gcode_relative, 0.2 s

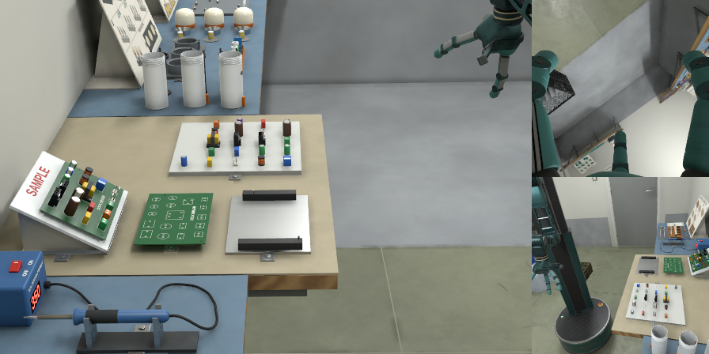R 424 -59 136, 69 -12 -72, 73 5 69, 148, tips 0 -84 153, 73 42 153, -73 42 153. Base. Camera -942 1268 749, 78 -45 -43, -51 -86 -2

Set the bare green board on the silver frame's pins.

G91 G1 X0.1 Y0.4 Z0.1 A0.0 B0.0 C0.5 S147.8
M100 (base) 33.2 1.6 5.9
